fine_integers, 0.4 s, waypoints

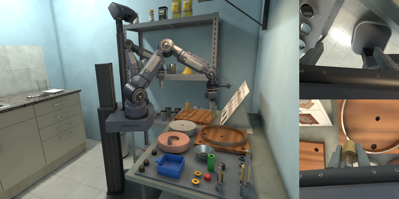R 540 -227 156, 8 -3 -100, -33 -94 0, 29. L 252 335 213, 0 0 -100, 7 -100 0, 110. Base. Camera 180 -1244 503, -2 97 -25, 100 1 -5
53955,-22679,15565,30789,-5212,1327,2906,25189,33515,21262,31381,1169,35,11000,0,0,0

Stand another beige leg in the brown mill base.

54160,-9923,11695,30921,-4457,1332,7,25203,33546,21276,31374,1161,25,11000,-14,-9,1
